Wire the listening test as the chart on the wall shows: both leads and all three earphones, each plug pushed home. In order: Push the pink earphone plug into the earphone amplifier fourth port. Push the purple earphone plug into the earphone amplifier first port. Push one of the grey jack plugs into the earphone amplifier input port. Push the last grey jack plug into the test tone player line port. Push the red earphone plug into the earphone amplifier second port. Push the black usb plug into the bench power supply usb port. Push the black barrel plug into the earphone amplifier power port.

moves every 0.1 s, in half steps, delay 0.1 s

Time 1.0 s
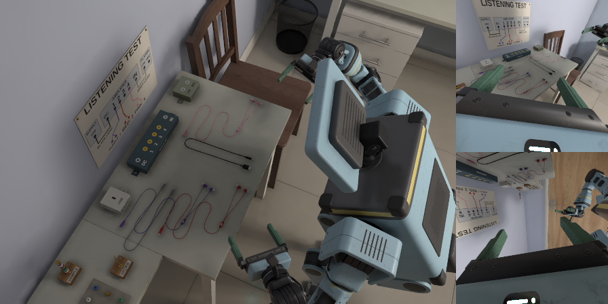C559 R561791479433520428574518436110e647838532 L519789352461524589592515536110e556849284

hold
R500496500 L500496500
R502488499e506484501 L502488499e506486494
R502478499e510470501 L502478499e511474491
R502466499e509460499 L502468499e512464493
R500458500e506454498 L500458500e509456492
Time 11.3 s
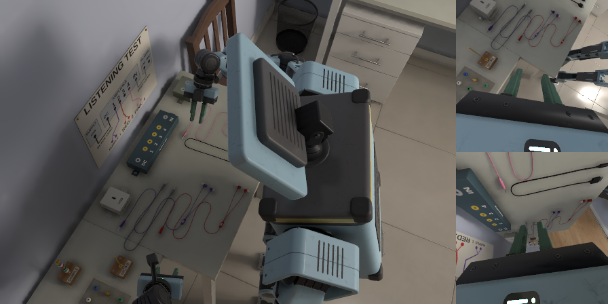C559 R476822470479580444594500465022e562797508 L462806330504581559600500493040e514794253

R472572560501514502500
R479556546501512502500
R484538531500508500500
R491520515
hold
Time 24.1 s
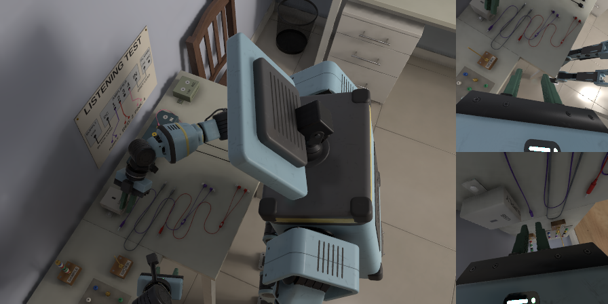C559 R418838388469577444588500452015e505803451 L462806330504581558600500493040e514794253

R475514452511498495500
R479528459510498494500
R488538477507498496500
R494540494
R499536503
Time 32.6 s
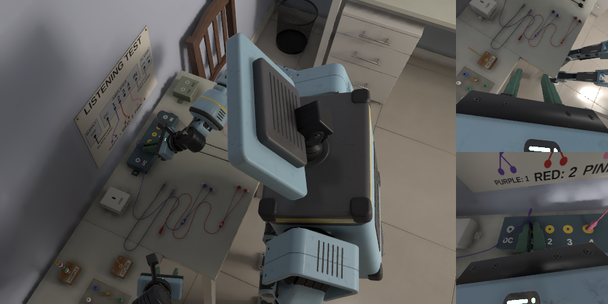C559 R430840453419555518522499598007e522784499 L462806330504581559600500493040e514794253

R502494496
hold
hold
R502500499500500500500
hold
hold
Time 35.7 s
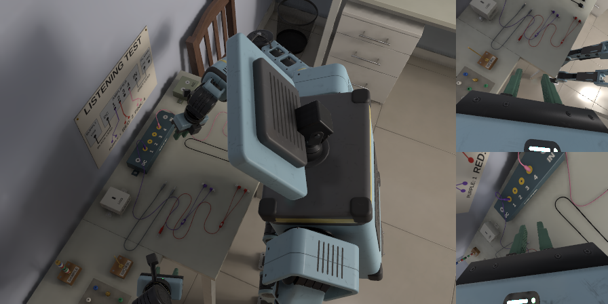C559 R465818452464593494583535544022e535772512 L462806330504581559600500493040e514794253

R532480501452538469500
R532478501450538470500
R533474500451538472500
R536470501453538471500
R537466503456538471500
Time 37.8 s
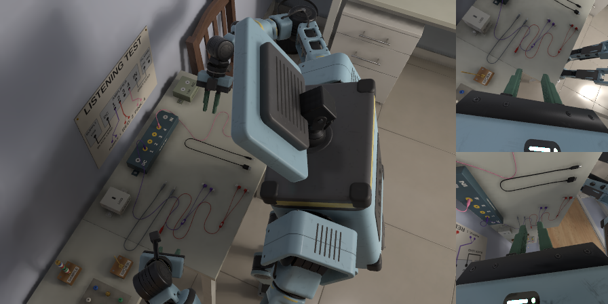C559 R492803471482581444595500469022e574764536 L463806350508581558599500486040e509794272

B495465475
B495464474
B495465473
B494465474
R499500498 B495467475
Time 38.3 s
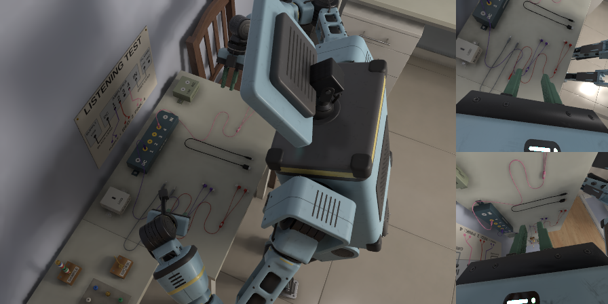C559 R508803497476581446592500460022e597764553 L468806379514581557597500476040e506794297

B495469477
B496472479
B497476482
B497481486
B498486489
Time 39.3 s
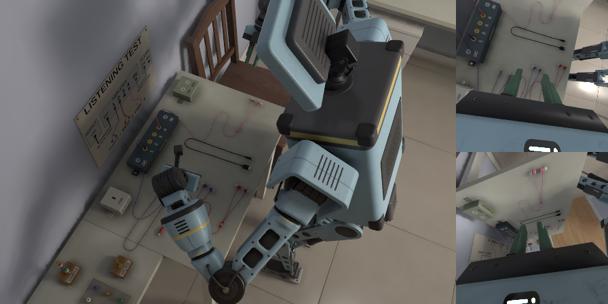C559 R526803520471581448587500451022e617764566 L475806407519581555594500467040e505794319

hold
L487512501500502500482
L469528503500504500500
L448546504502506499500
L432560505502510499500
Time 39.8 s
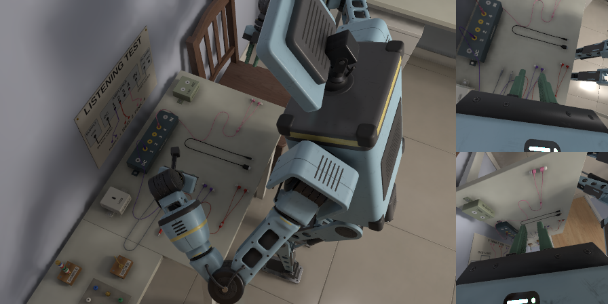C559 R527803520471581449587500451022e617764566 L470810407520581555594500465022e503796322

L422570507502510499500
L419576506502510499500
L423578506501510502500
L432574505501510502500
L448558504500508500500
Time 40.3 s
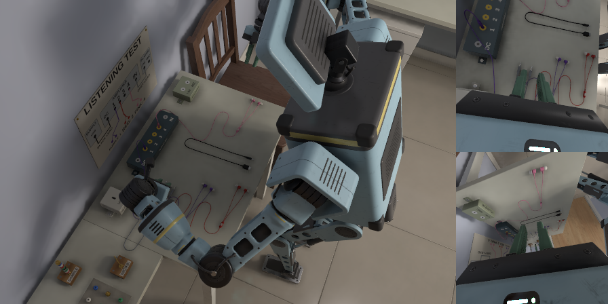C559 R526803520471581449587500451022e617764566 L450830409527580554590500456022e496800336

L464538504500504500500
L481518500
L494506499
hold
hold
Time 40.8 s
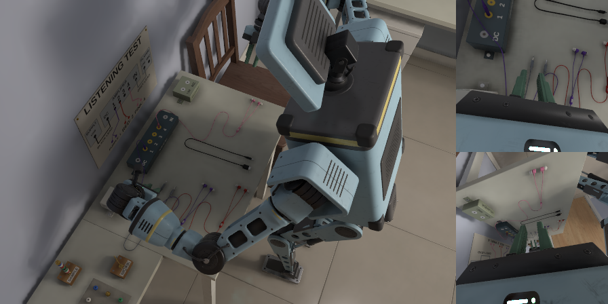C559 R527803520471581449587500451022e617764566 L443837409529579554588500453022e494800341

L503506508
L508514516
L515524528500502500500
L520532535501502502500
L518534531
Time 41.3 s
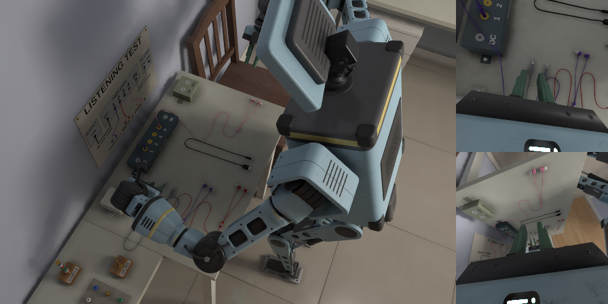C559 R527803520471581449587500451022e617764566 L446842414529580553588500452022e495803344

L512532523
L505526511
L502520503
L501514502
L500510500
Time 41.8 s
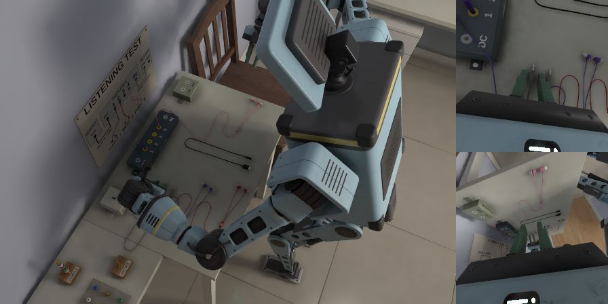C559 R526803520471581449587500451022e617764566 L448849418529579554588500452022e497805346

L500508500
L500508500
L500506500
L499504498
L500504500
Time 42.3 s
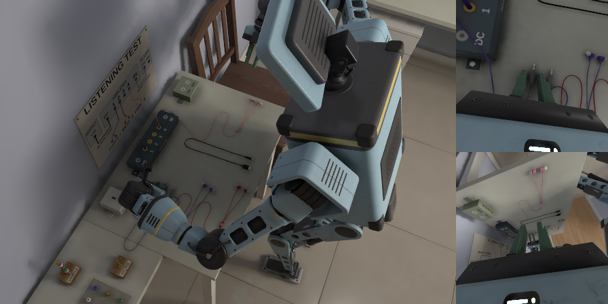C559 R526803520471581448587500451022e617764566 L448851418528579554588501452022e497806346

L500502500
hold
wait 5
L499502498
L499506498
L500506500
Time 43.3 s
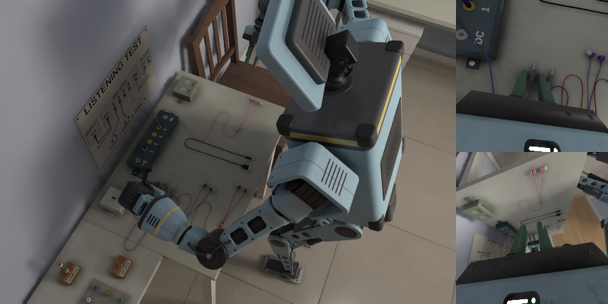C559 R527803520471581448587500451022e617764566 L448851417528580554588501453022e497806346

hold
hold
L500506500
L500508500
L500510500
hold
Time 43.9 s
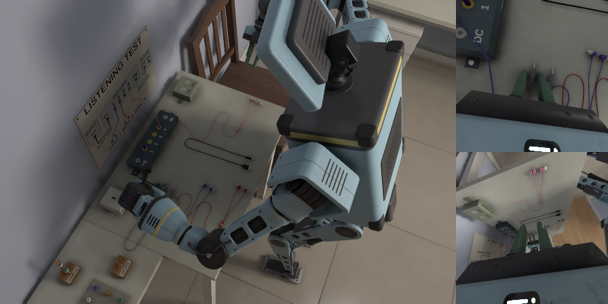C559 R527803520471581448587500451022e618764566 L448852417529579554588501452022e497806347

hold
L502506503
L503504505
hold
L503504505500502500478
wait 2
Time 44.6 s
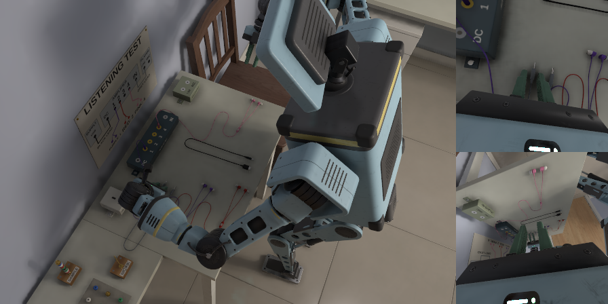C559 R527803520471581449587500451022e617764566 L448852417529580553588500452008e497806347

hold
L500500500
L500488500
L500468500
L497438499499502506500
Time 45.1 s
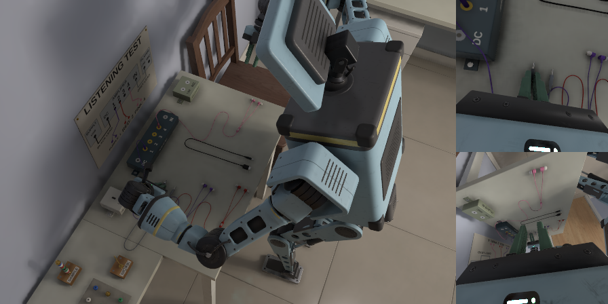C559 R526803520471581448587500451022e617764566 L448849418529580553588500452006e496805346

L498416501498508511500
L502404506496516519500
L505404516493524530500
L515422538491530539500
L522446557490534544500
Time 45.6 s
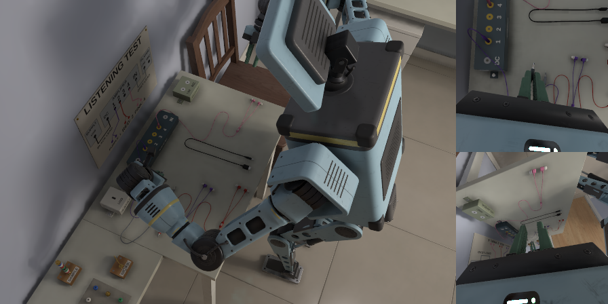C559 R526803520471581448587500451022e617764566 L448826421520586546578515440006e491798345

L526472567489536547500
L525490569489536547500
L525498569491538549500
L522496569489538550500
L522496569489536550500
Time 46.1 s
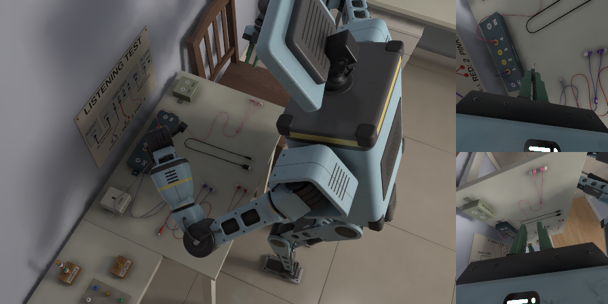C559 R526803520471581448587500451022e617764566 L455821439492594534541534415006e487797355

L522496569489536550500
L524496568489538550500e488492541
L524494568491538549500
L523494570491538549500
L524494575491536549500
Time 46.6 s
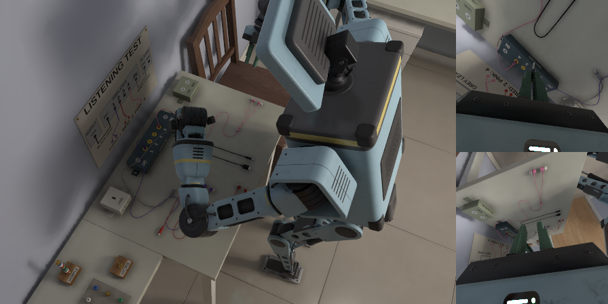C559 R526803520471581449587500451022e617764566 L461820458461586533492533406006e485796368

L520496580491536549500
L509502585489536547500e496488557
L479516582490534544500e496484550
L447530574492530540500e499488536
L429544557493524530500e502494525
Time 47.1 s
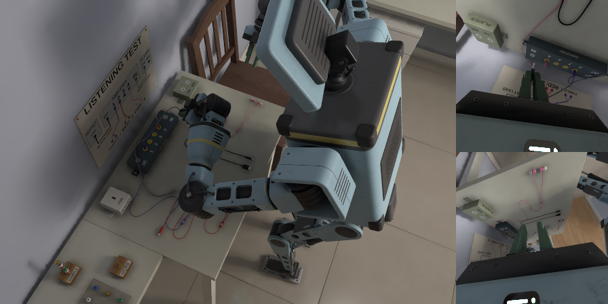C559 R527803521471581449587500451022e617764566 L459822482438565544448507415006e484793382

L426552540495518522500e505500518
L443550522e506506513
L467542511501502502500
L485526502
hold
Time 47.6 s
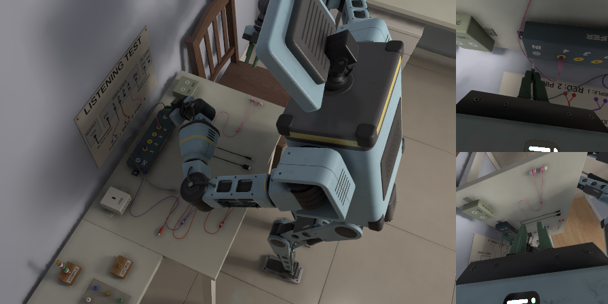C559 R526803520471581448587500451022e617764566 L447833488435559547441500419006e486794386

L499502498500500500500
hold
hold
hold
hold
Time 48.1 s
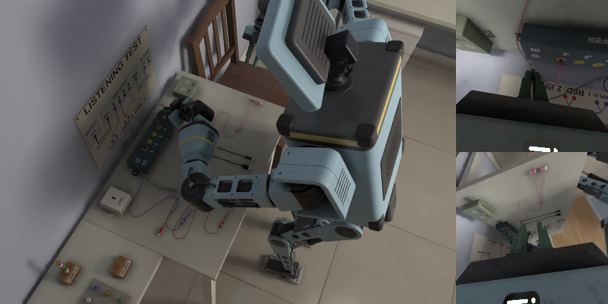C559 R526803520471581448587500451022e617764566 L447833488435559548441500419006e486794385

L500506500
L502512499
L503514498
L502514499
L500514500
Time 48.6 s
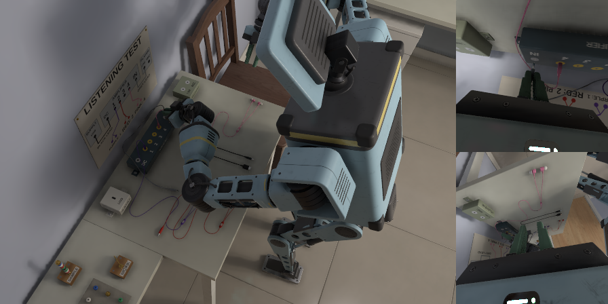C559 R526803520471581448587500451022e617764566 L447836488435559547441500419006e486796385

L501512502
hold
hold
hold
L502514499
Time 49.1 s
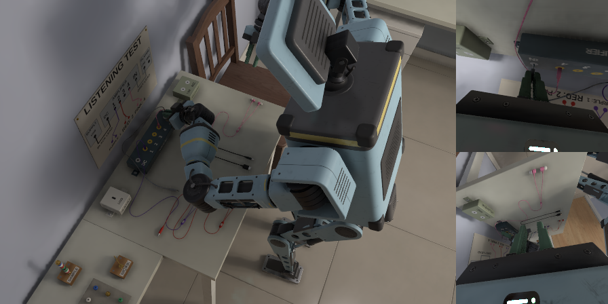C559 R527803520471581449587500451022e617764566 L447838488435559548441500419006e487796386

L502524499
L502530499
L502532499
hold
hold
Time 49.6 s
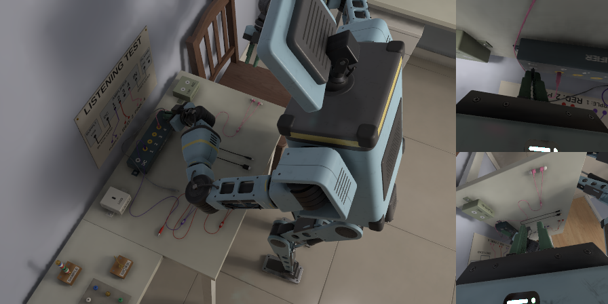C559 R527803520471581449587500451022e617764566 L447841488433557548441500419006e489798386

L503512498
L502504499
L502498499e491488501
L502494499
hold
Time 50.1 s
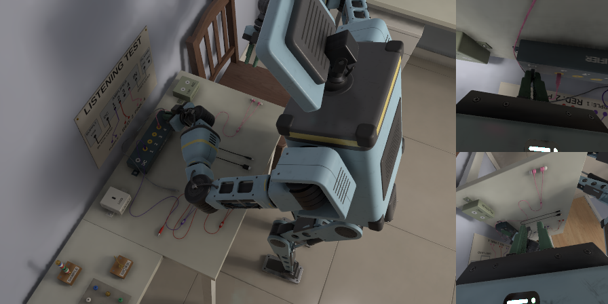C559 R526803520471581448587500451022e617764566 L447841488435559548441500419006e487797386

hold
hold
hold
L502500499
hold
hold
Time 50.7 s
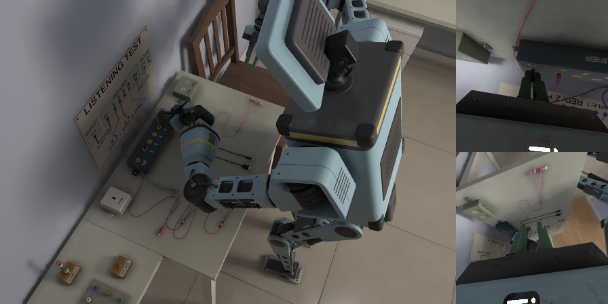C559 R526803520471581449587500451022e618764566 L447841488435559548441500419006e487797386

hold
L500500500500500500515
hold
hold
hold
hold
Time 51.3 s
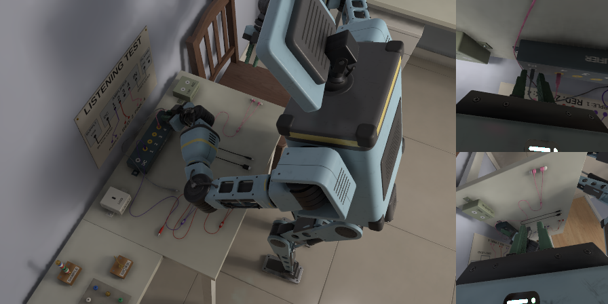C559 R526803520471581448587500451022e617764566 L447841488435559548441500419021e487797386

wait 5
L514486491
L529470479
L544456461
L549450443501498497500e487492446
L539454423502490489500e485490436
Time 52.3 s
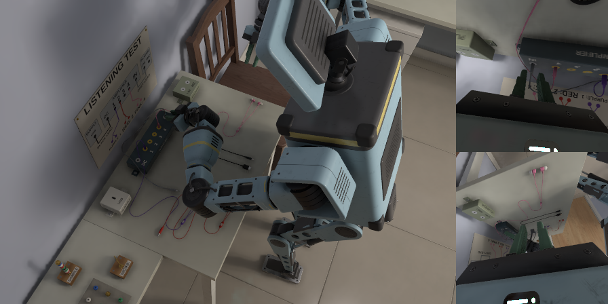C559 R526803520471581448587500451022e618764566 L455833482435559548441500419021e486796377

L523462410505480478500e491490430
L508478408508472464500e496494434
L496486415510466456500e500494441
L492496424511464453500e501496450
L492496432512462452500
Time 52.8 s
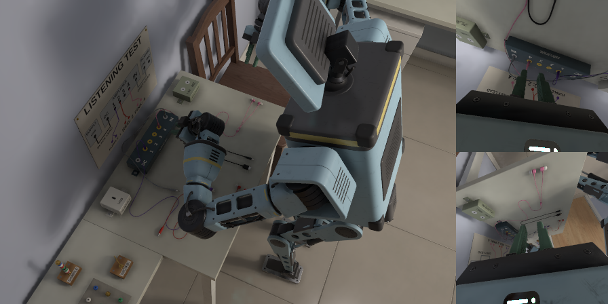C559 R527803520471581448587500451022e618764566 L458826459445574538464520409021e484794360

L494498435511462450500
L495496439512462452500
L494496442512462452500
L495496444511462450500
L496496446509462451500
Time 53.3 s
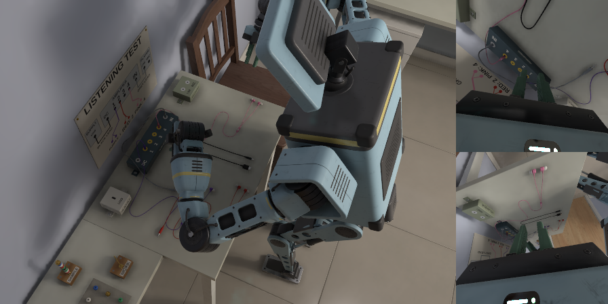C559 R527803520471581448587500451022e618764566 L457825442470590533512537408021e487794349

L497496447509462451500
L499496446512462452500e510492460
L498498444512462452500
L495504444512462452500
L495512444512462452500
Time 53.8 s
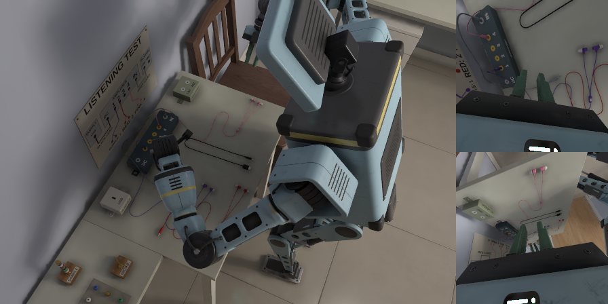C559 R527803520471581448587500451022e618764566 L456824427501593538559530425021e490793339

L493520440511462453500
L492530439512464455500
L492544439510470460500
L491552442507476467500
L493546452504484481500
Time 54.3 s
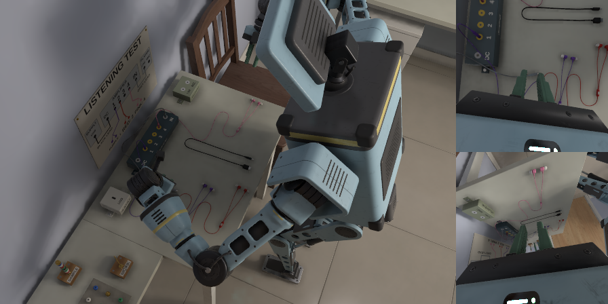C559 R527803520471581448587500451022e618764566 L454832410523583551587505452021e498795329

L493534467502492492500
L497518483
L498506494
hold
hold
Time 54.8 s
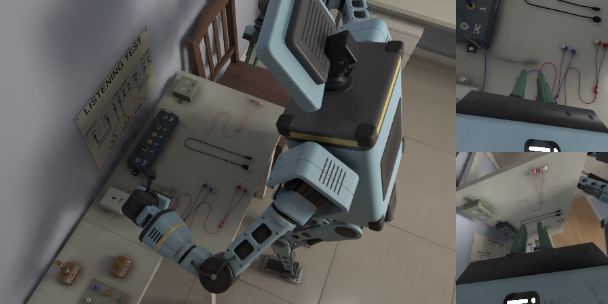C559 R527803520471581448587500451022e617764566 L453838404526580554590500457021e499796327

L494486509493500504500
L486468519483498511500
L478448533470496524500
L473436543462494538500
L466436547462496555500
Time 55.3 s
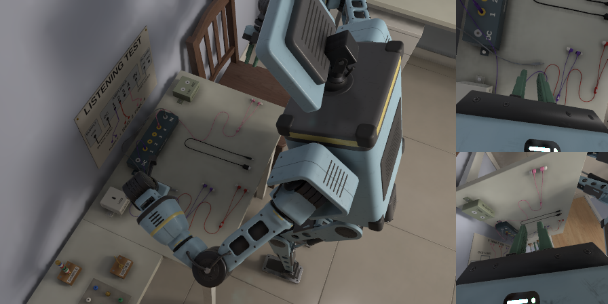C559 R526803520471581449587500451022e617764566 L449828410509593537591507459021e492791332

L461446543461500570500
L459460536464508577500
L459474528466518581500
L465484522465532579500
L472488523463546573500e496492500
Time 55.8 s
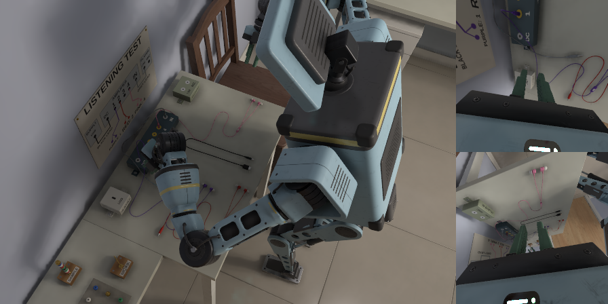C559 R526803520471581448587500451022e617764566 L438818420446583509563548438021e486789341

L483494525460562561500e499486484
L494500528459574547500e502482473
L502506525461580532500e503472460
L506506520461584517500e503460453
L506502510467582504500e504448450
